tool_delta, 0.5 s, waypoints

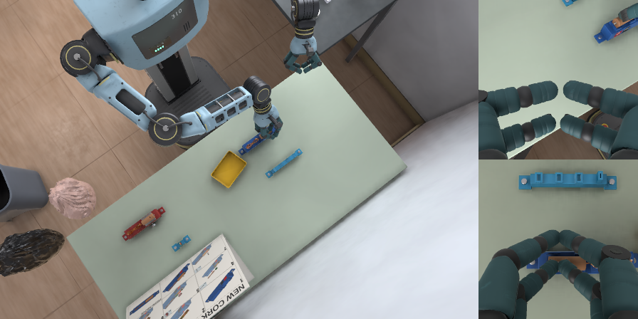R 113 1149 257, 28 87 -41, -80 -3 -60, 0, tips 19 -5 130, 19 8 130, -19 7 131, -19 -7 131. L 217 1091 456, 7 77 -64, -99 -1 -12, 4, tips 19 12 108, 19 -8 107, -19 -10 107, -19 10 107. Base. Camera 1221, 0 99 14, 100 0 0

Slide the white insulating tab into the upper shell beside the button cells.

R499499504501497499500t500502499i500497498m500495498r500505498 L500500500500500500496t500490493i500513490m500514490r500486490 B500500500
